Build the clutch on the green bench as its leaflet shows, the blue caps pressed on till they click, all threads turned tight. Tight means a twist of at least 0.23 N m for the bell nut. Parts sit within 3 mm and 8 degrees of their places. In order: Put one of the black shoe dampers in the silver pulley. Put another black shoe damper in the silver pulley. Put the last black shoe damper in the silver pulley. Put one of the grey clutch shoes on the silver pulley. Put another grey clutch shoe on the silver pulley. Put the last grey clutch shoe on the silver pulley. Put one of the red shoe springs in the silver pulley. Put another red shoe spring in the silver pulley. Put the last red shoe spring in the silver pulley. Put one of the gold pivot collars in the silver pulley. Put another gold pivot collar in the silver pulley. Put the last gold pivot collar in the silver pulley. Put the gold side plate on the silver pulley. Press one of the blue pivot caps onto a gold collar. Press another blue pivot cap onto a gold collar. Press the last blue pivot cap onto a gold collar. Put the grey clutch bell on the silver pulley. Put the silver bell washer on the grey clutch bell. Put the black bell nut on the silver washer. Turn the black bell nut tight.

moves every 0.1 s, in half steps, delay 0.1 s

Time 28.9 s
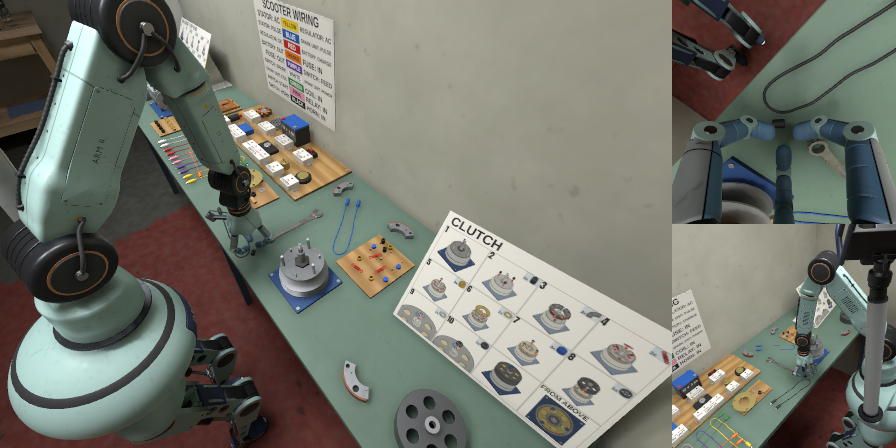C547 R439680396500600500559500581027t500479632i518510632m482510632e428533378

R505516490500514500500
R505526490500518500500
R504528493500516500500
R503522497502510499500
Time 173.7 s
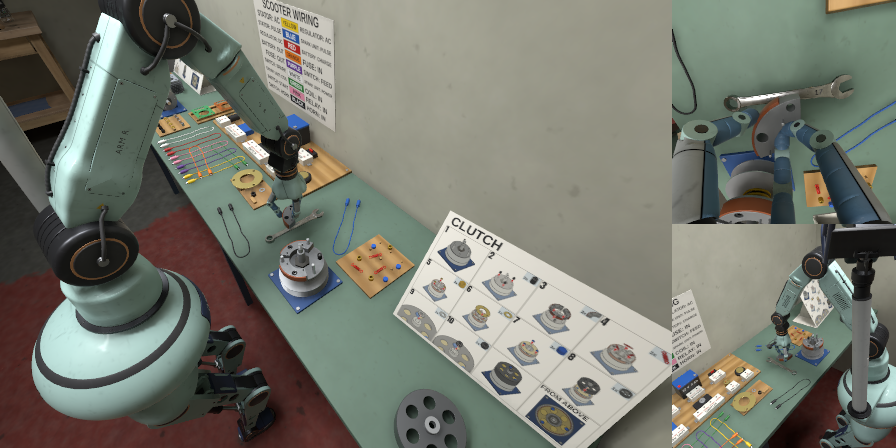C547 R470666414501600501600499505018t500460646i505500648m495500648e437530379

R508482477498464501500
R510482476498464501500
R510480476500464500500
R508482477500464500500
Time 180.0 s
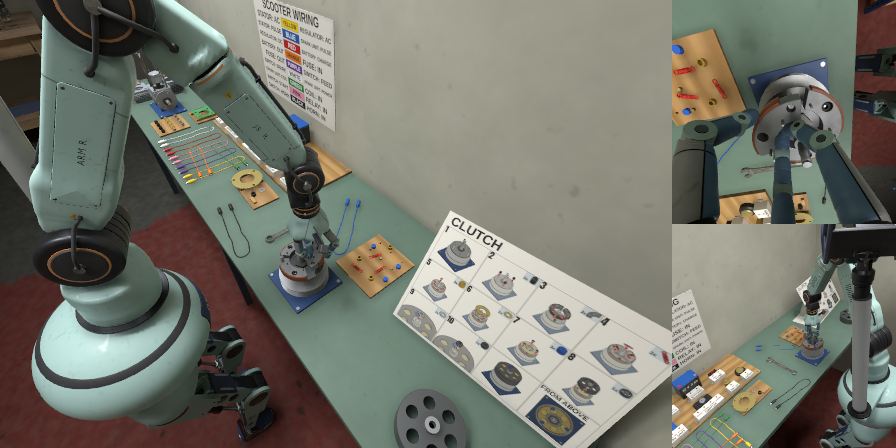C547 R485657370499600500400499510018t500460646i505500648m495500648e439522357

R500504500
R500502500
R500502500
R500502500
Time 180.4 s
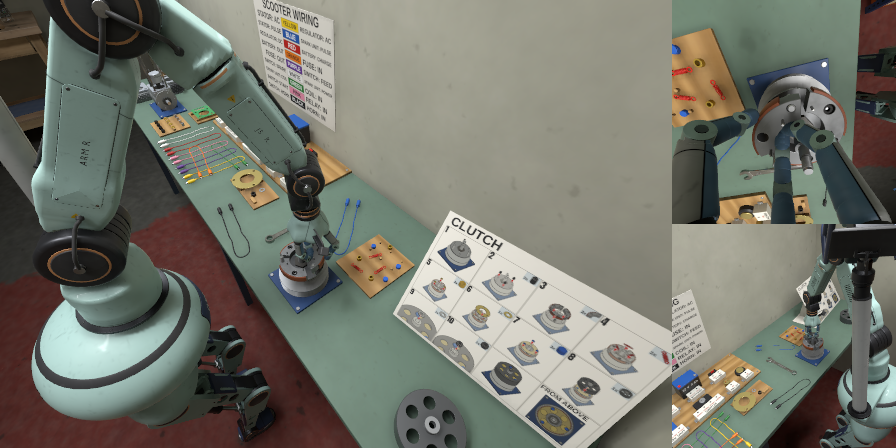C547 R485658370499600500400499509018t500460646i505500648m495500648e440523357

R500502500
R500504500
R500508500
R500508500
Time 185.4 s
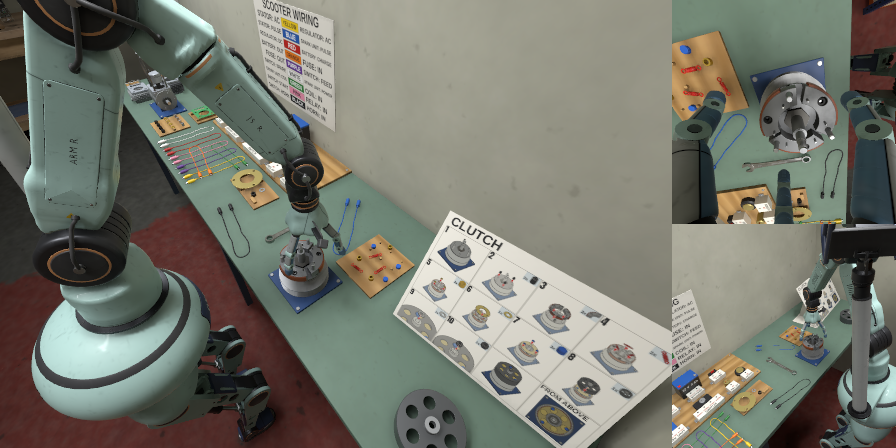C547 R485652370499600500400499509142t500419647i570540647m430540647e435520355

hold
R500492500t500506501i495497500m505497500
R502486501498502501500t500513500i490494500m510494500
R509484504498508501500m510494500
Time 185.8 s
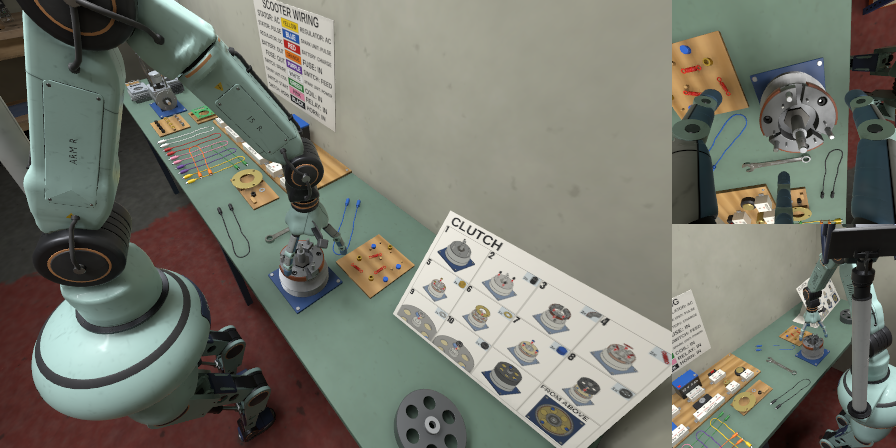C547 R485651370499600500400499510141t500421647i568539647m432539647e434519355

R517488508500516500500t500509499i491495499m509495499
R531498514500522500500t500506499i491495499m509495499
R550508521500530500500t500505500i491495500m510495500
R567516530500540500500t500506500i490494500m511494500
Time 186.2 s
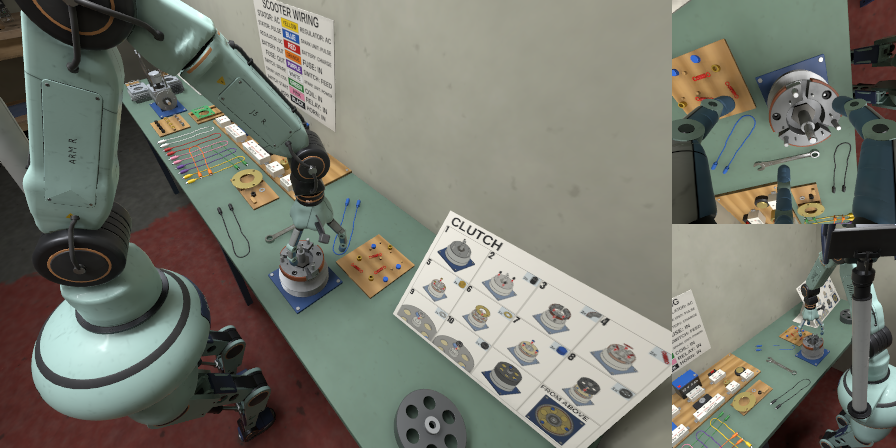C547 R491649372499600500403499523113t500434646i555532647m445532646e438521357

R583518536500550500500t500507500i489494500m511494500
R598524542499558498500t500508500i490494500m510494500
R603532545499566498500t500508500i490494500m510494499
R596548543499570498500t500508500i490494495m510494495
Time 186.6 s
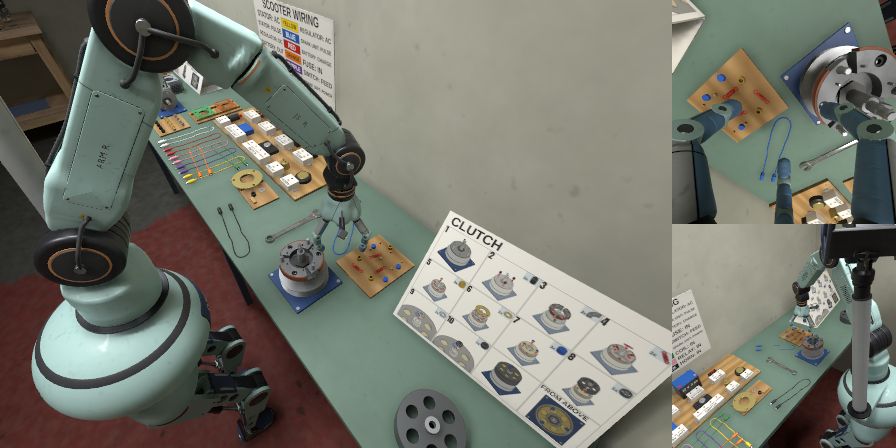C547 R510654381499600500420499560090t500442647i544525647m457525646e453533362

R579562535499570498500t500508500i490494492m510494491
R558572527499566498500t500509500i488493487m512493487
R538574516499558496500t500511496i490494490m510494490
R521570508499548496500t500512493i490495494m510494495
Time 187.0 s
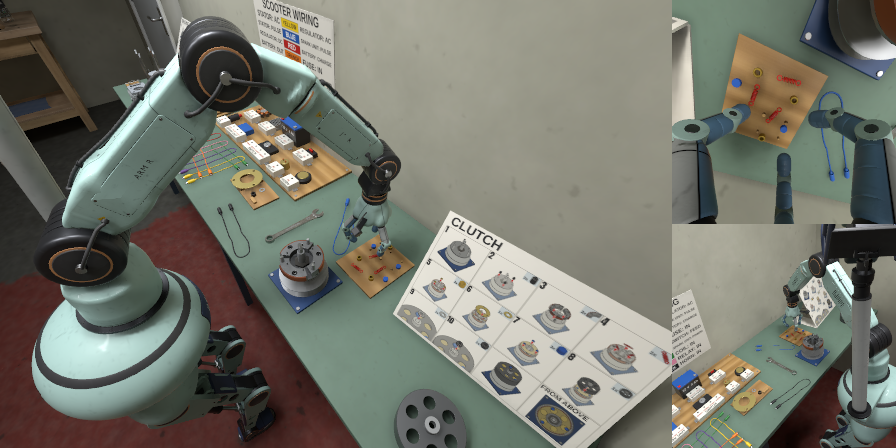C547 R526668387499600499459500591061t500452646i530517637m471517636e466549368

R507558504501536498500t500512490i491495498m509495499
R502540501501522498500t500512489i495497499m505497499
R500524500499510498500t500510493i495497500m505497500
R500512500500504500500t500508496i496498500m504498500
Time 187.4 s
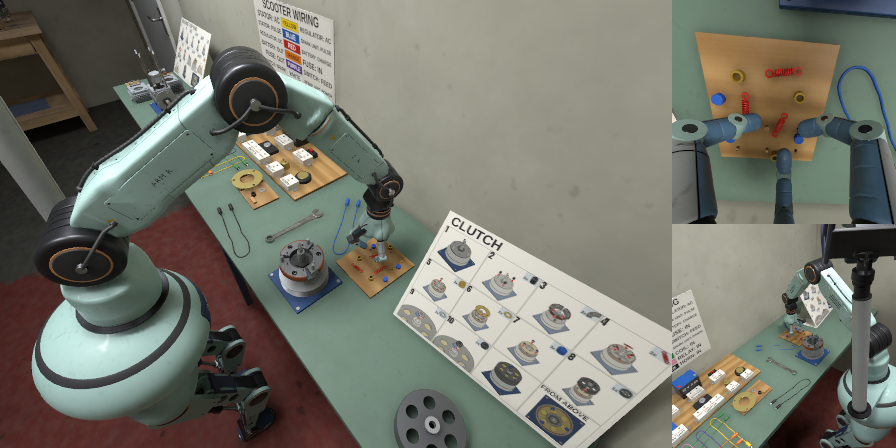C547 R528679388500600499482501598037t500468635i521512633m480512633e470555369

Rt500506499
Rt500505500
Rt500505500
Rt500503499i498499499m502499499
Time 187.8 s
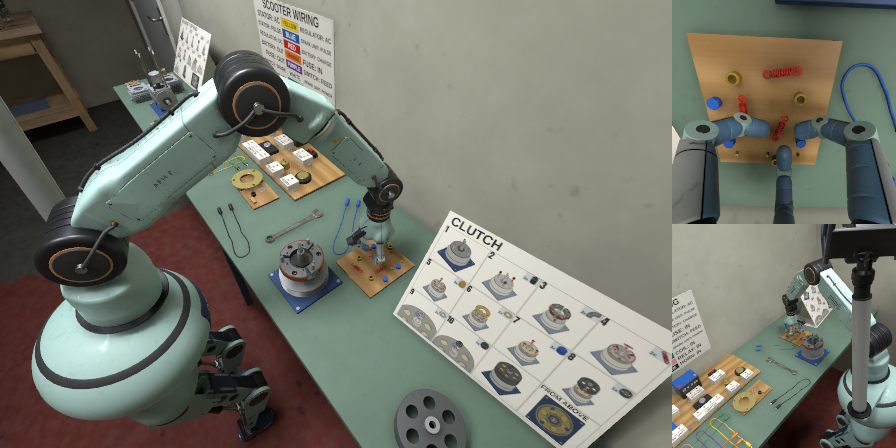C547 R528680388500600499483501599027t500476633i517510633m483510633e470555369

Rt500505497i494496496m506497496
Rt500501499i497498498m502499498
Rt500504499i495497497m505497497
Rt500500502i503502502m496502502
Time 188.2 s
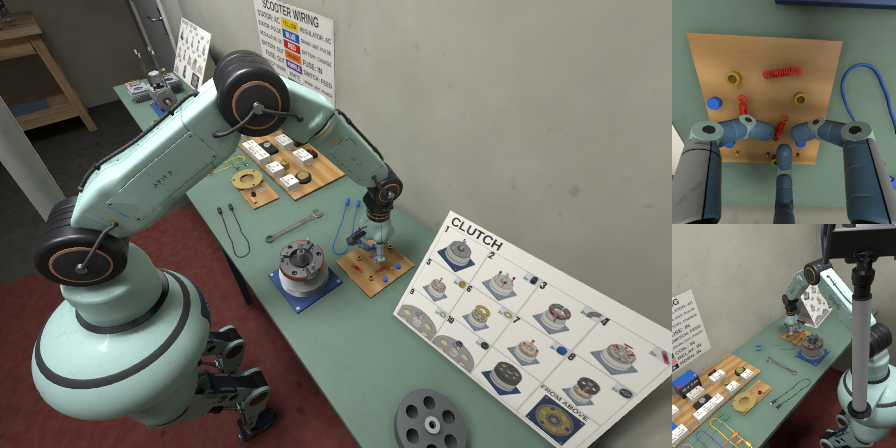C547 R528680388500600499483501599018t500480631i513508630m487508630e470555369

hold
Rt500499501
Rm498501501
hold
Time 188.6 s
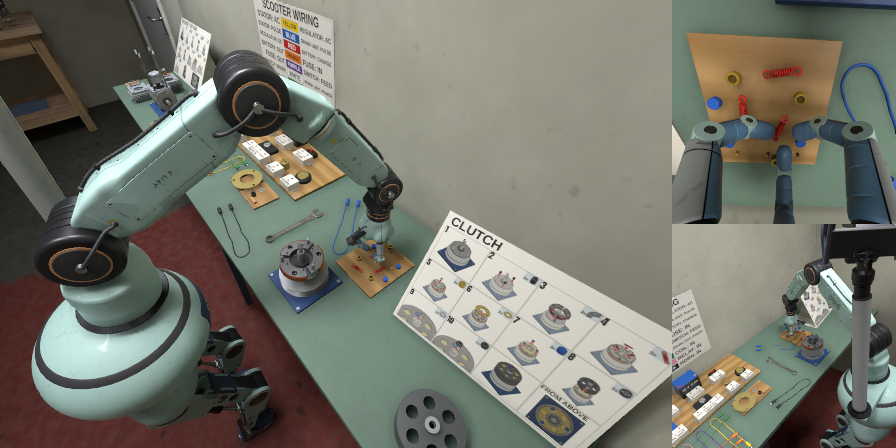C547 R528680388500600499483501599023t500480632i516510632m483510632e470555369

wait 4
R498506501502498499500
R498514501
R498520501
R498522501500498500500
R498520501
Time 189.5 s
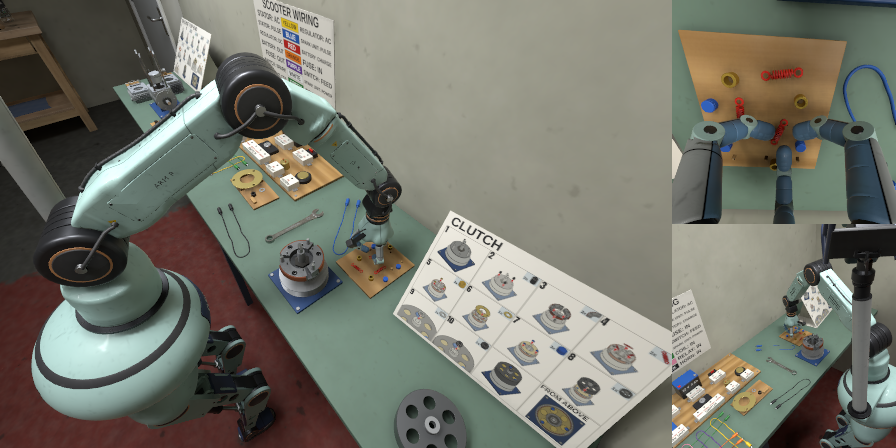C547 R527683388500600500482500598023t500480632i516510632m483510632e471557369

R500516500
hold
hold
hold
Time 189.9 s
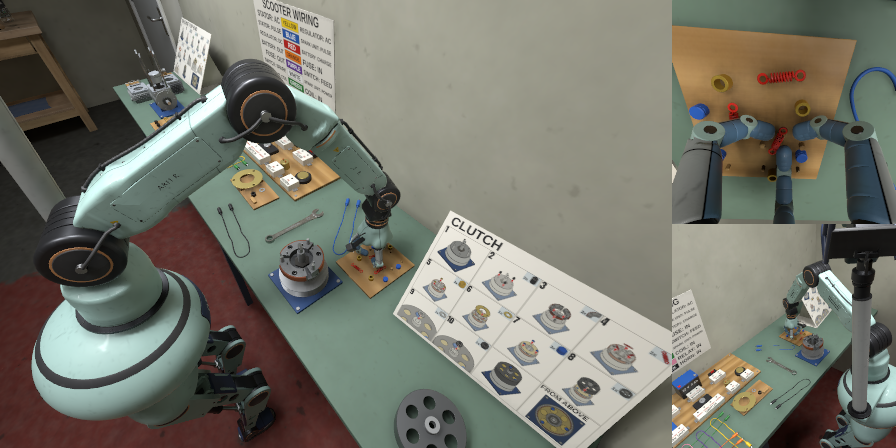C547 R527686388500600500481500598023t500480632i516510632m483510632e472558370

hold
Rt500505500i496498500m504498500
hold
Rt500505500i496498500m504498500
Rt500504500i496497500m504497500
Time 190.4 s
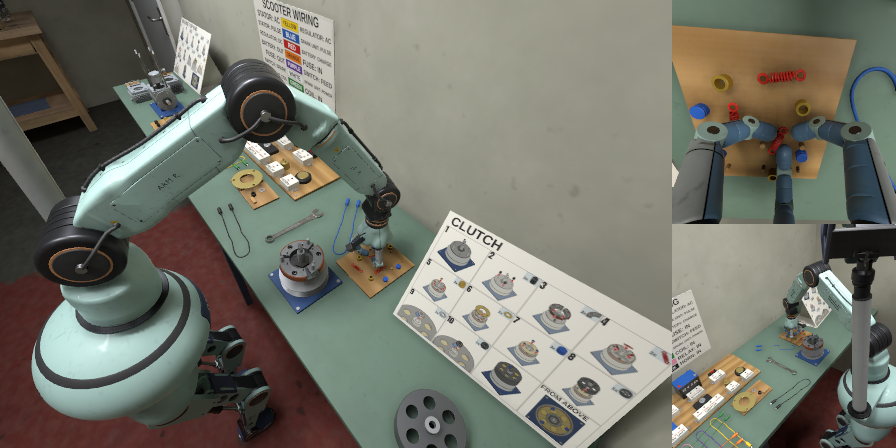C547 R527686388500600500481500598016t500485632i514508632m486508632e472558370

Rt500504500i496497500m504497500
Rt500499500i500499500m504497500
Rt500501499i498499498m501499498
Rt500502498i496497497m502498497
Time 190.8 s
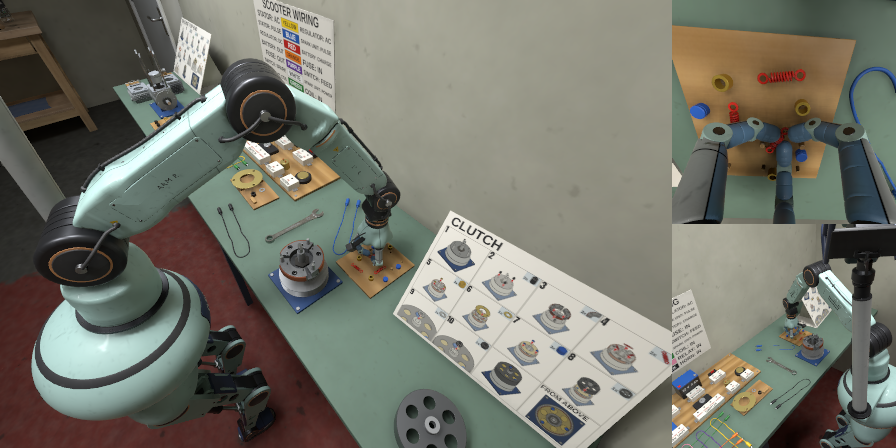C547 R527685388500600500481500598011t500486633i512507633m490506633e472558370

hold
Rt500504498m502498499
R500496500i498498499
R500488500
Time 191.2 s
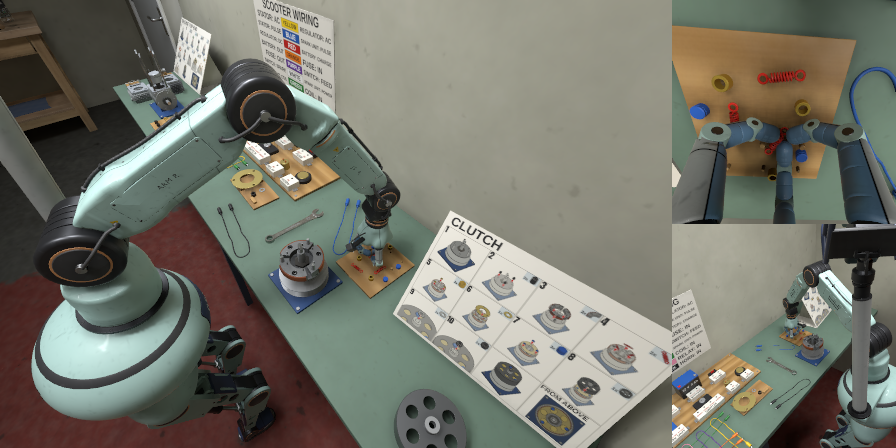C547 R527685388500600500481500598009t500486632i510506632m490506632e471558370

R498472501500498500500t500502499
R495454497500494500500m501498499
R480442489500488500500
R460434478500484500500
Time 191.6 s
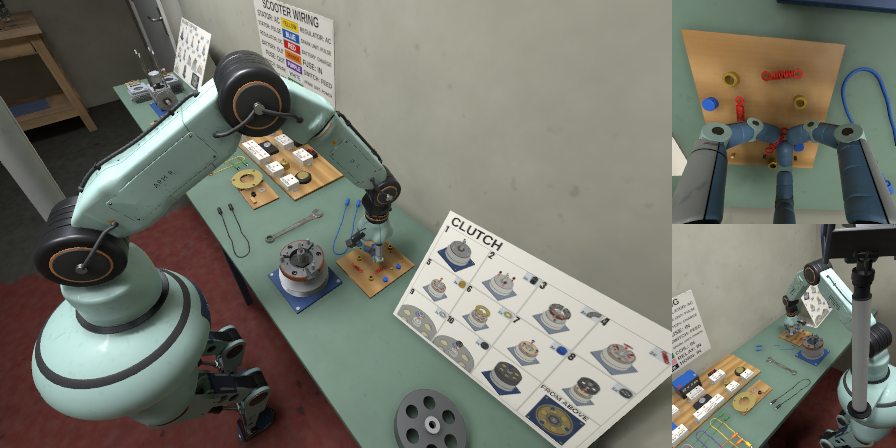C547 R526678388500600500478500598009t500487632i510506632m490507632e467551368

R442432467500482500500
R430436460500482500500
R425440457500482500500m502498498
R424442455499480502500t500503499i498498498
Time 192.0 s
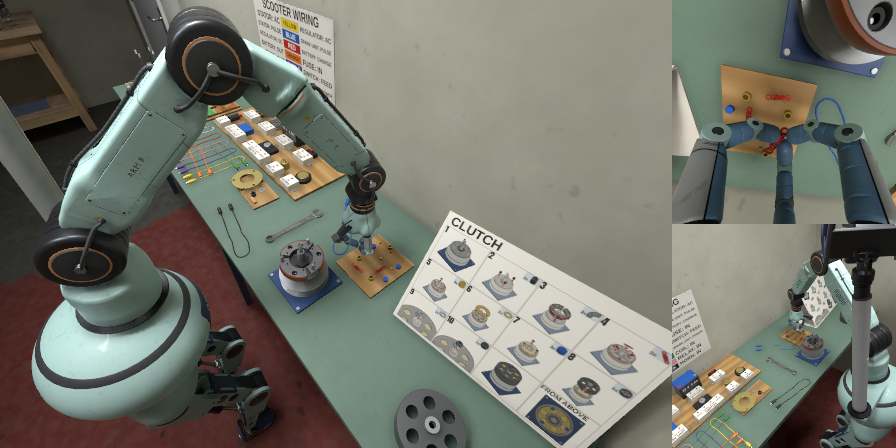C547 R513664381501600501465500594009t500487632i509506632m490507632e454534362

R422440454499480502500
R422442456499482502500
R427448457499482502500
R432458460499482502500
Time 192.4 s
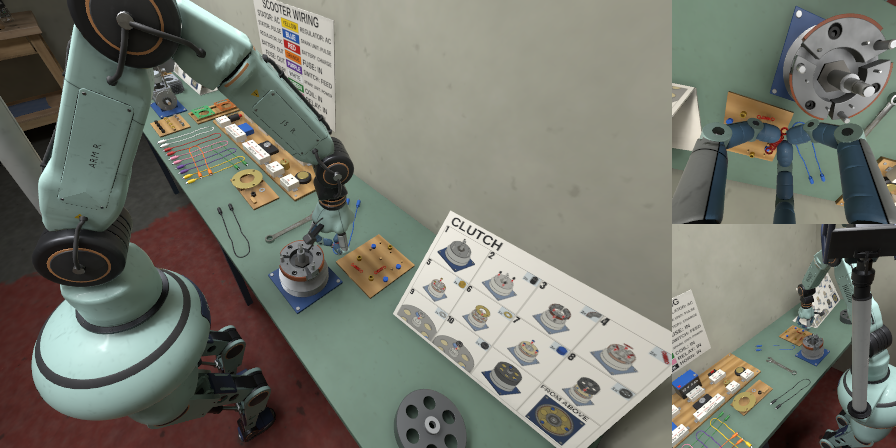C547 R496651371501600501452500588008t500487632i509506632m490507632e438521355

R440478466500480500500
R453506474500480500500
R467530480499482502500t500502498i499498499
R482548489499484502500t500501499m501498499
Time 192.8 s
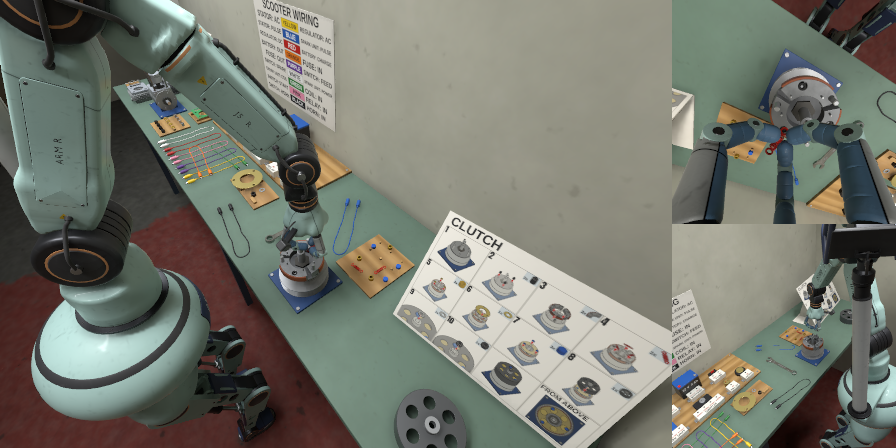C547 R484648364501600501439500580008t500487632i509506631m490507632e431518352

R492548494498488501500
R497534497
R498518499500498500500i499499499
hold
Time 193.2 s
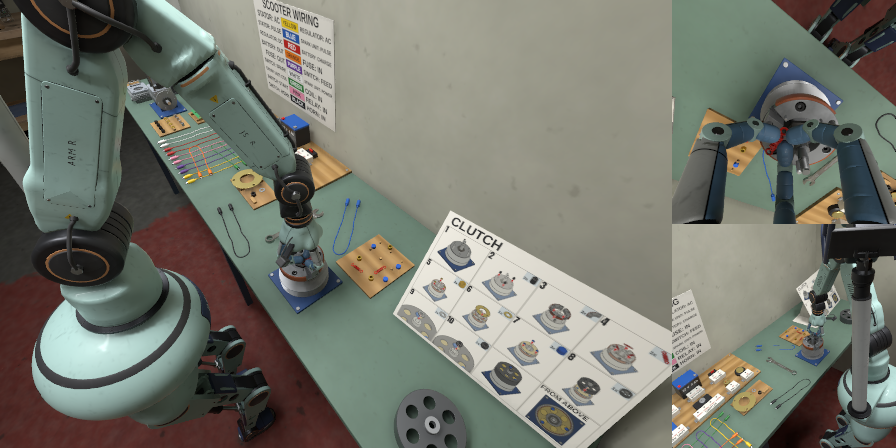C547 R482657363500600500434500575008t500487632i509506631m491507632e437520354

hold
hold
hold
hold
R500502500497500497500
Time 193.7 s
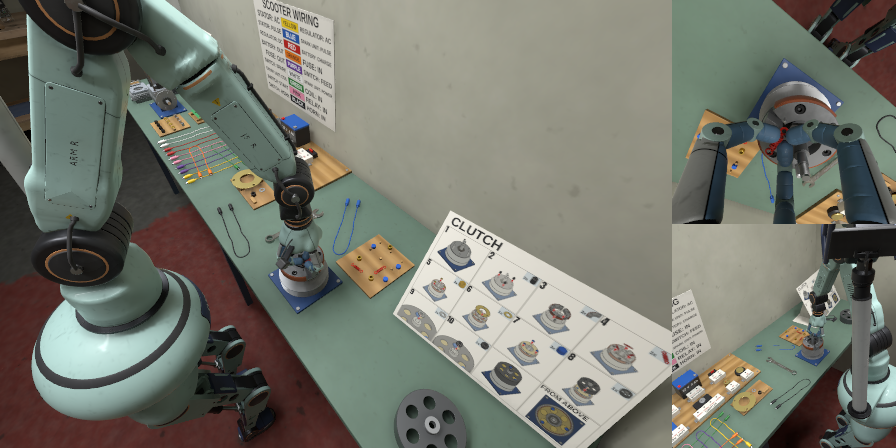C547 R482657363500600500434500575008t500487632i509506631m490507632e437520354

R500504500494500493500
R498504499493500492500
R498504499491500490500
R498506499491500490500
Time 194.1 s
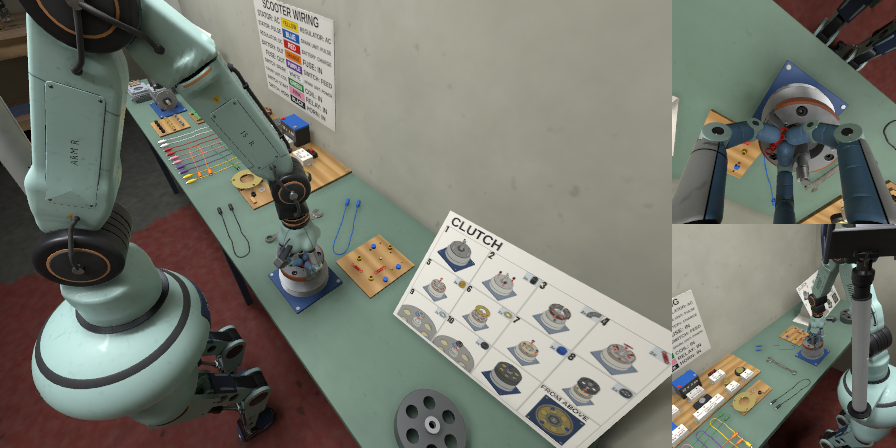C547 R482658363506600495434508575008t500487632i509506631m490507632e436520355

R499506498491500490500
R499506498491500490500
R498506499491500490500
R500504500493500492500
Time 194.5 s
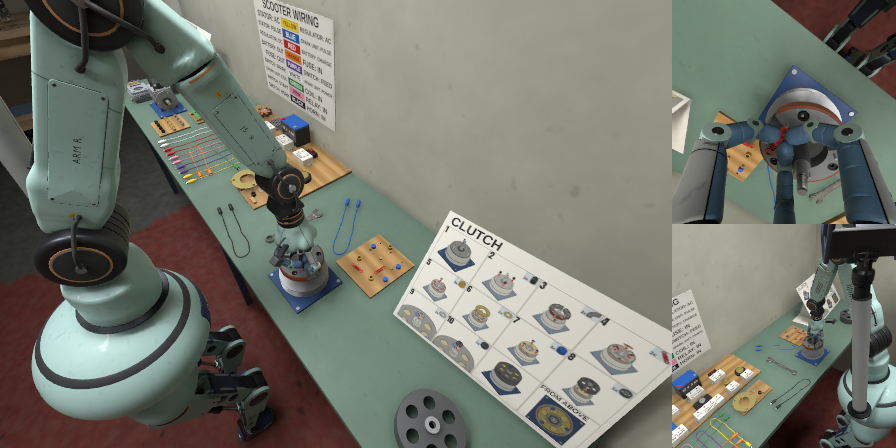C547 R482659362513598488435518574008t500487632i509506631m491507632e435520357

R500506500
R500508500
R500508500
hold
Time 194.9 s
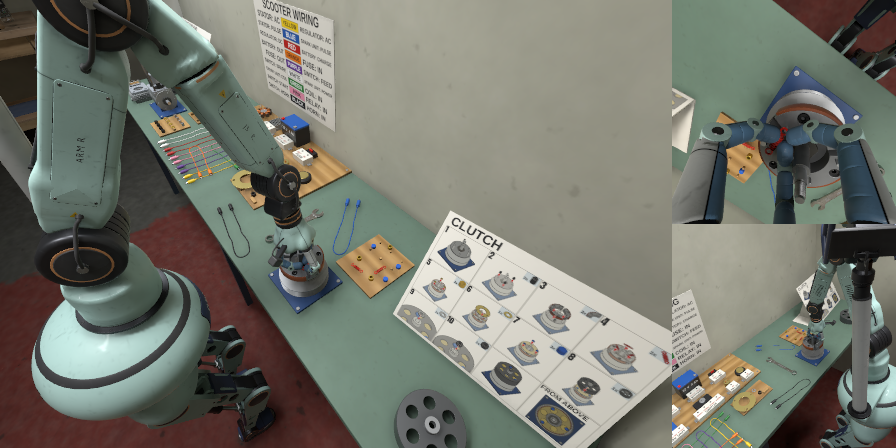C547 R482661362515598487435520574008t500487632i509506631m491507632e436521358

R502502501
R502502501497500503500
R502502501492500509500
R502502501489500514500
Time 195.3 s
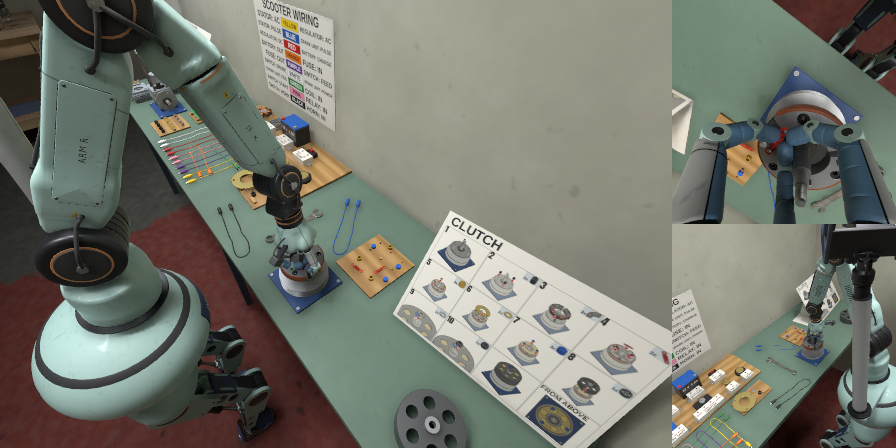C547 R482661362512598484435520573008t500487632i509506631m491507632e438522359

R501504502489500514500
R500502500493500510500
R500500500495500506500
R500500500t500503499i500498500
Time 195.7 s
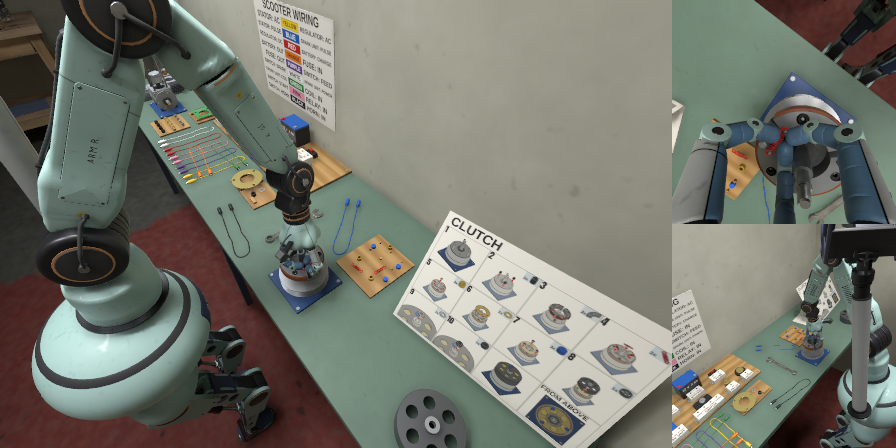C547 R482662362505598478433519572008t500487632i509506631m491507632e440524361

hold
hold
Rt500501500i500499500
Rt500499500i500500499m500499500
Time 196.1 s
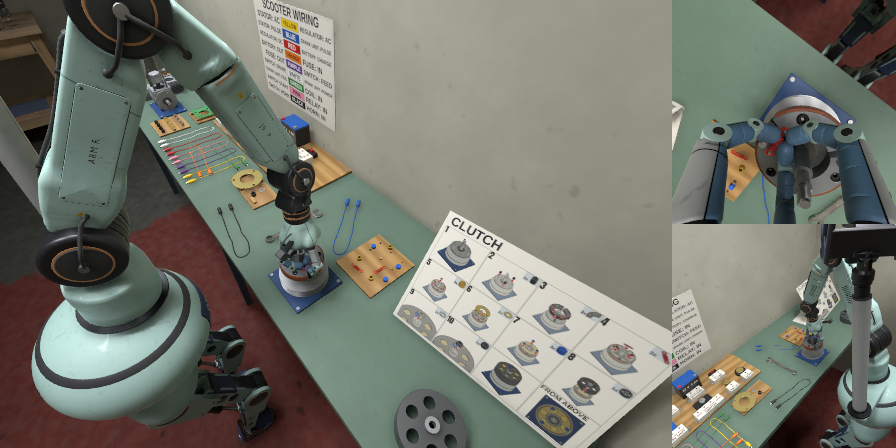C547 R482662362505597478433519572007t500487632i509506632m491507632e440524361

Rt500497500i502501500m498501500
Rt500495500i504502500m496502500
Rt500493500i507504500m493503500
Rt500496500i506503501
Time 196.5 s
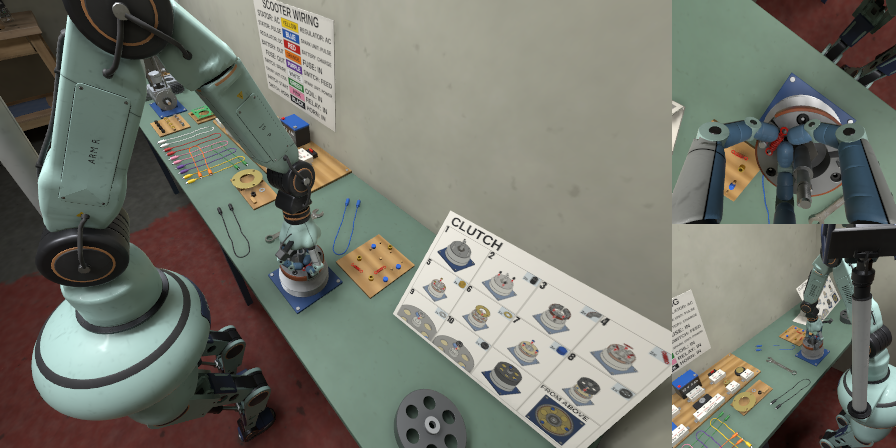C547 R482662362505597478433519572016t500482633i512508631m488508632e440524361

Ri505502501
Rm498501501
hold
hold
R500494500m499500500
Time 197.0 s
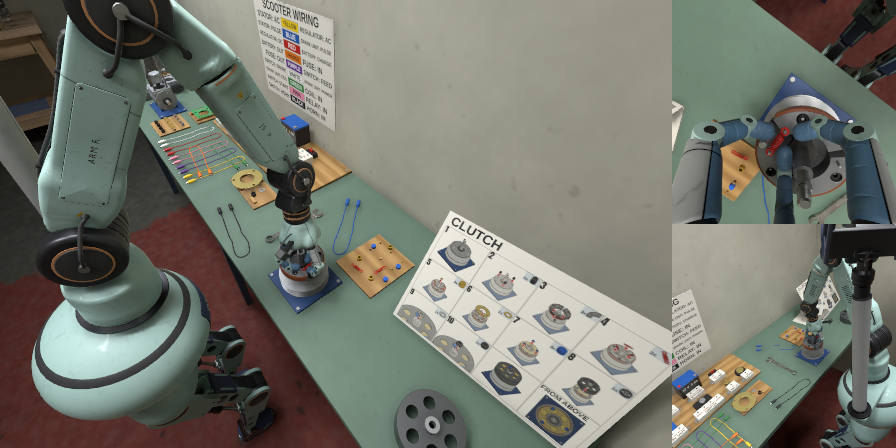C547 R482662362505597478433519572023t500480633i517510632m484510633e440524361

R500488500
R500474500502508499500
R502458501505522496500
R510448505507536494500
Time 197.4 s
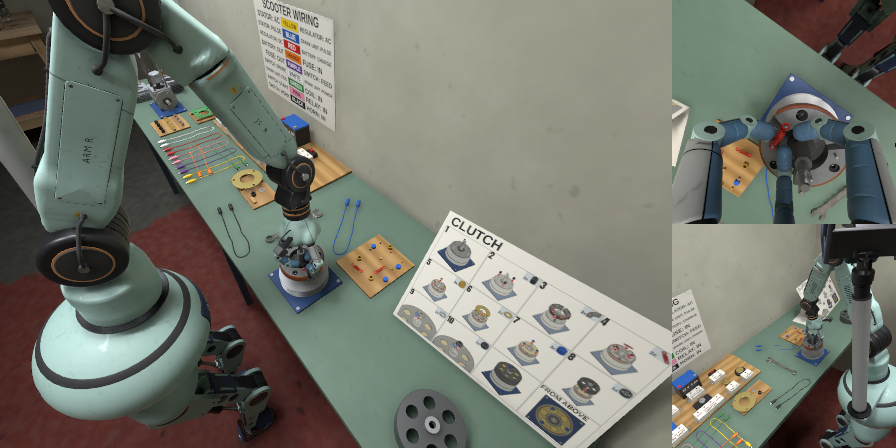C547 R482656363504598480439519577023t500480633i517510632m483510632e436521359

R522444510508548493500
R539456520510556493500
R561476532510562493500
R579502541513568494500
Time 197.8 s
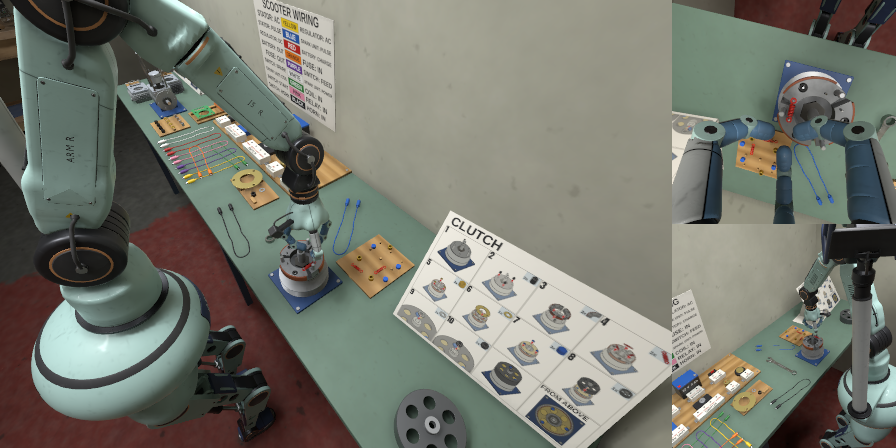C547 R491647367503599485477515596023t500480633i517510632m483510632e434520357

R593526548513572494500
R591550546513576494500
R576572540513578494500
R557586529512574497500
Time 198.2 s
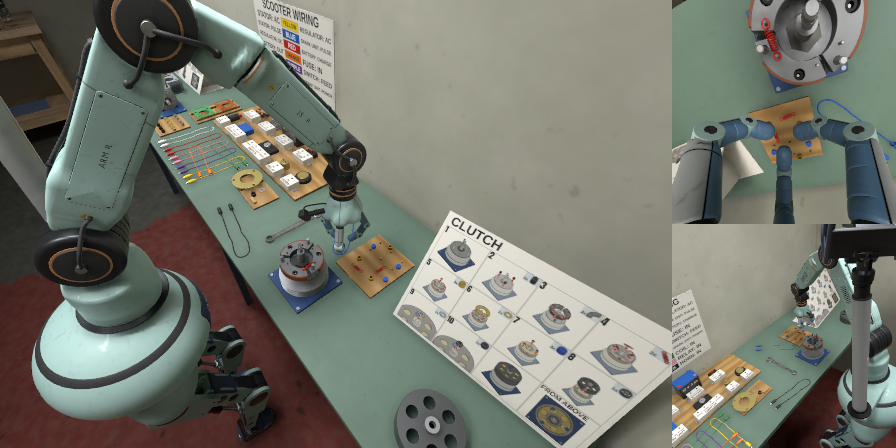C547 R509657377501600493534506594023t500480633i517510632m483510632e451532362

R534590517512568499500
R517582509510552497500
R507570502506532498500
R502552499504516499500
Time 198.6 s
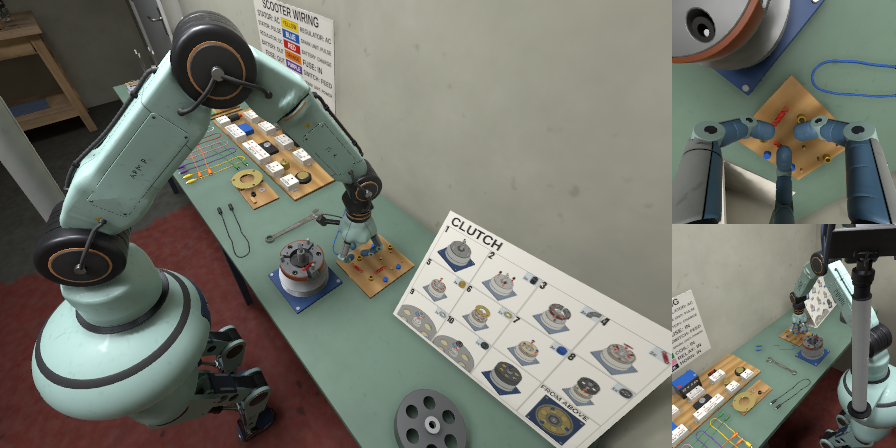C547 R515674380499600500568501574023t500480633i517510632m483510632e463544365

R500534500
R498518499499502498500
hold
R498502501
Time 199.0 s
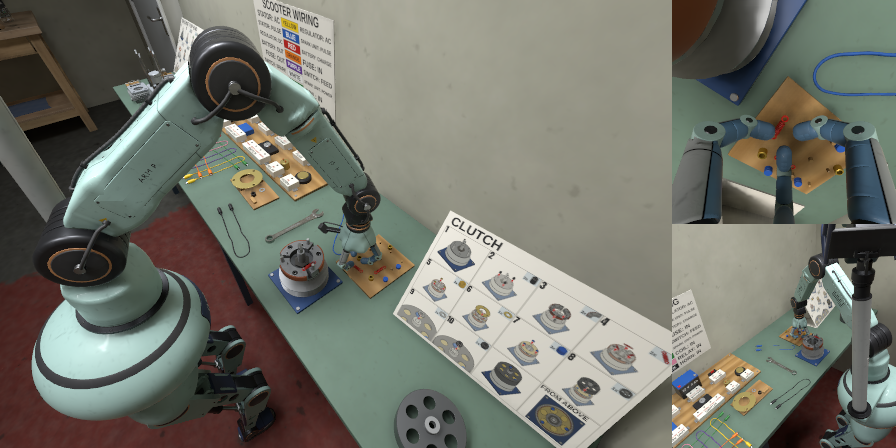C547 R514679380500600500570500571023t500480633i517510632m483510632e465546365

hold
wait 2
R500506500
R500514500
R502522499
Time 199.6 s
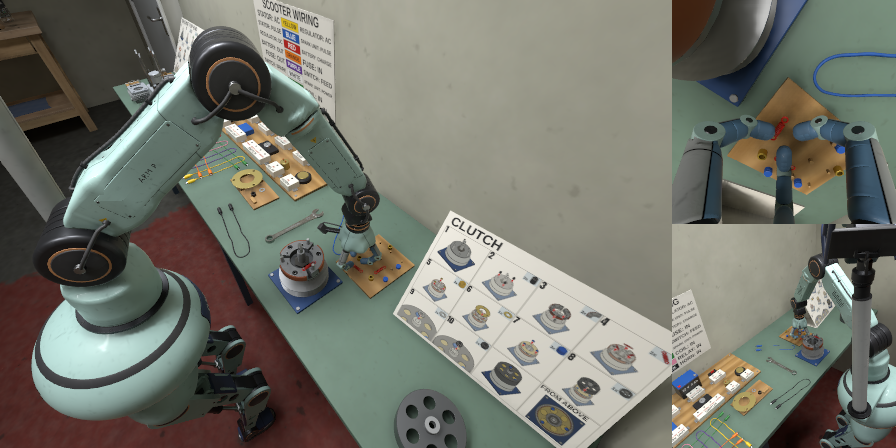C547 R514680380500600500570500571023t500480633i517510632m483510632e466547366

R502524499
R500520500
R500516500
R501508502
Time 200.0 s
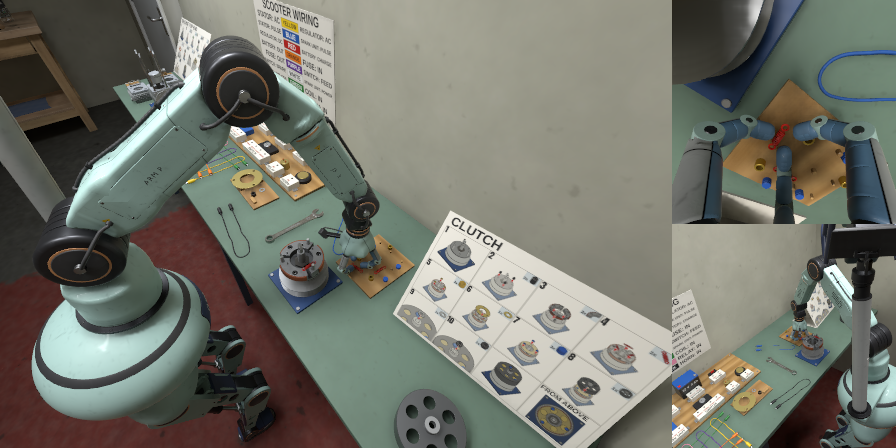C547 R514685380500600500570500571023t500480633i517510632m483510632e468550366

hold
R500500500
hold
Rt500505500i496498500m504497500
hold
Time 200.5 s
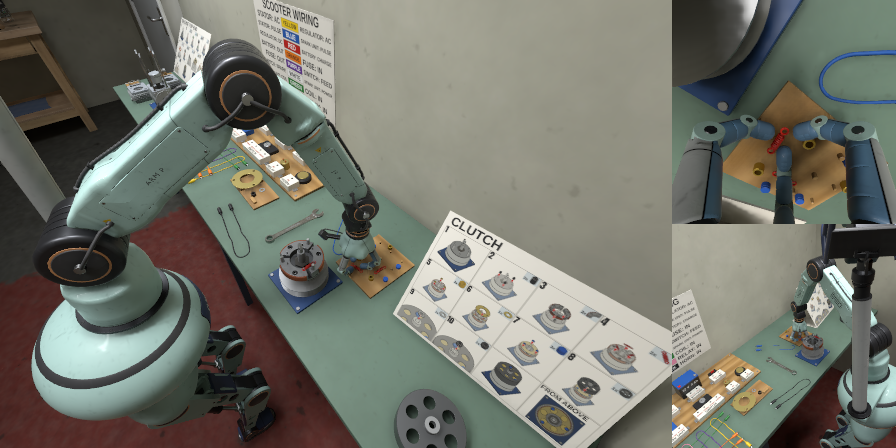C547 R515686380500600500570500571023t500480633i517510632m483510632e468551366

Rt500505500i496497500
Rt500504500i496497500m504498500
Rt500504500i496497500m504498500
Rt500499500i501500500m504498500
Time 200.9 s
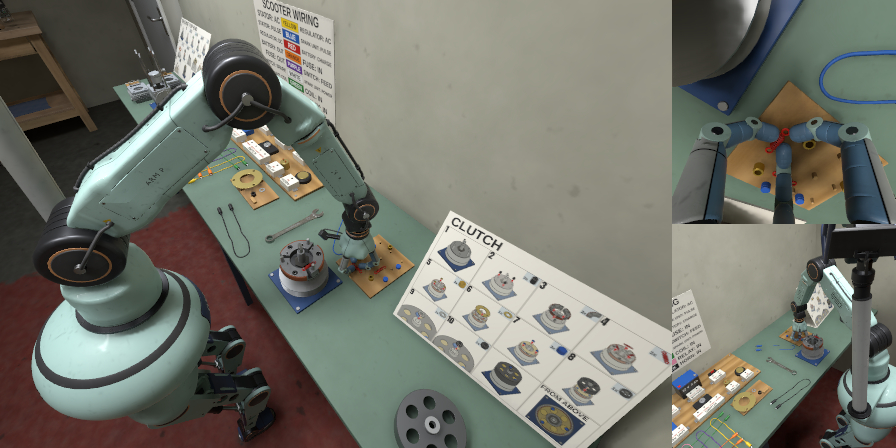C547 R515686380500600500570500571013t500486633i512507633m487507633e468550366

Rt500501498i498499498m502499498
Rt500502497i496497497m502498497
hold
Rt500503499m501498499
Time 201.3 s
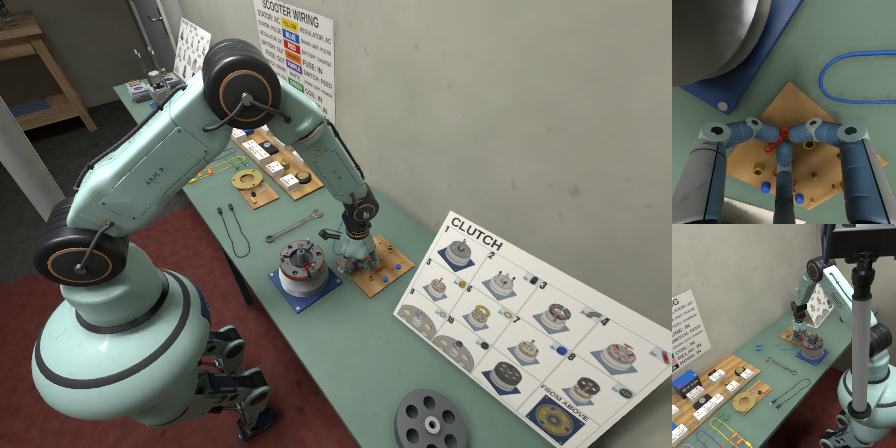C547 R515686380500600500570500571009t500487631i511507631m490506631e468550366

R500498500i498498499
R500492500i499498499
R500482500
R500464500i500499500m500498500
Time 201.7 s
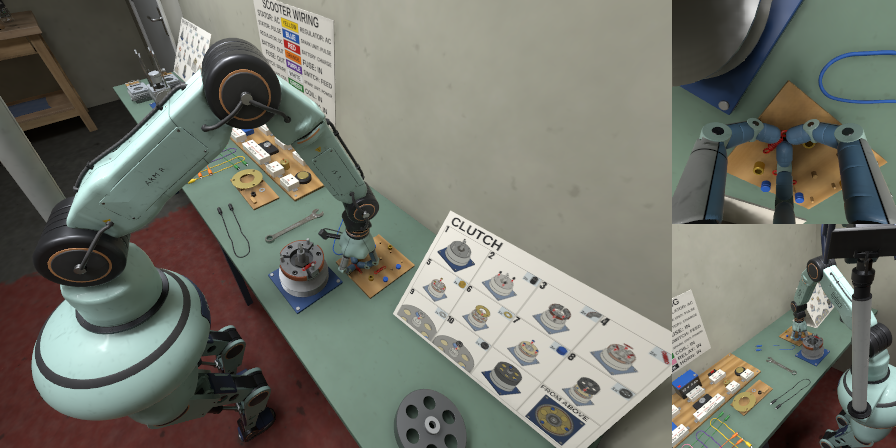C547 R515684380500600500570500571008t500487632i510506631m490506631e467549366

R500446500
R498428499501506502500
R491412496501514502500i500498499
R476406497500522500500
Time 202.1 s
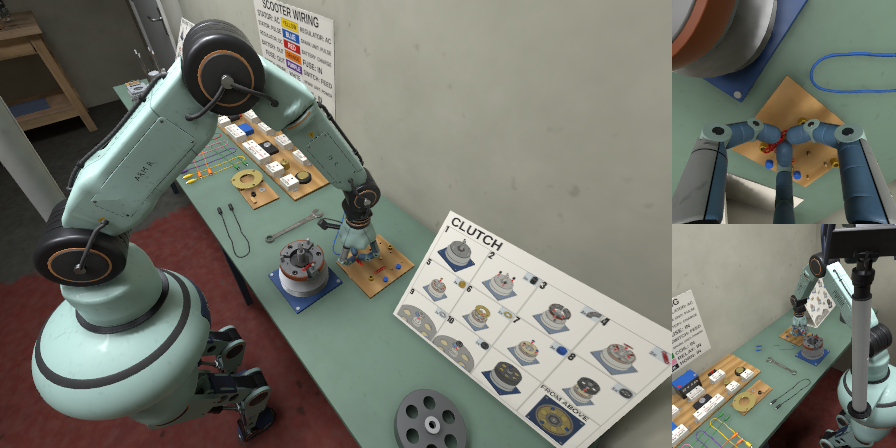C547 R514671380500600500572500569008t500487632i510506632m490506632e459539363

R460410493498526501500
R440420488499526502500i499498499m500497499
R425436485501526502500
R411454482501526502500
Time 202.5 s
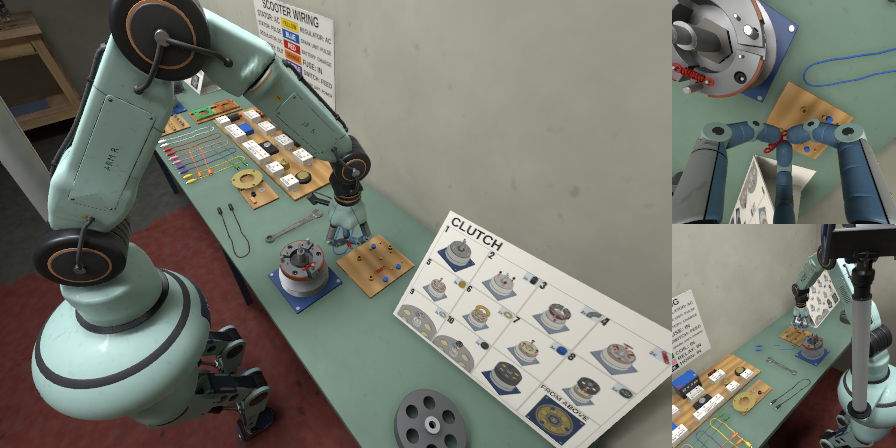C547 R504652378500600500584500554008t500487632i510506632m490506632e443525359

R405470482499524502500
R403478483499524502500
R408488483501522502500
R423506485501520502500
